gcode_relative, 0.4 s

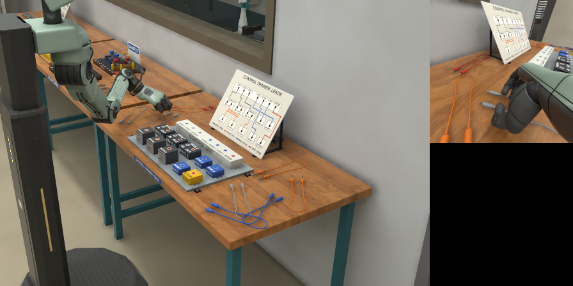R 644 415 40, 51 11 -86, 35 -93 9, 12, tips 23 34 128, 23 79 130, 8 52 89, -14 49 80. Base. Camera -450 -1848 1078, 47 76 -44, 85 -52 1

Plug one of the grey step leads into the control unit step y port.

G91 G1 X19.8 Y5.0 Z-20.8 A0.1 B-0.6 C1.5 S8.5
M100 (thumb) 0.0 2.1 -0.5
M100 (index) 0.2 -2.3 -1.5
M100 (middle) -1.0 -0.1 -0.1
M100 (ring) 1.0 0.3 0.1
